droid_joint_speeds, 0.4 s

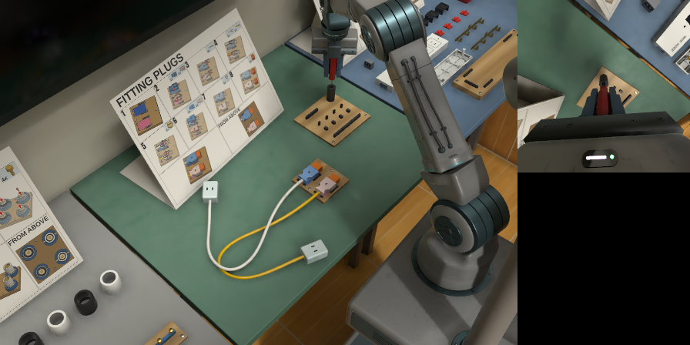R joints 12 40 -24 83 17 61 15, 575 -266 864, -2 0 -100, -80 -59 1, 20. Torso joints 412. Base. Camera -127 784 1932, 44 -48 -76, -75 -66 -2

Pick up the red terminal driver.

[-0.01, -0.12, -0.03, -0.12, -0.06, 0.23, 0.03, 0.87, 0.000, 0.000, 0.000, 0.000]
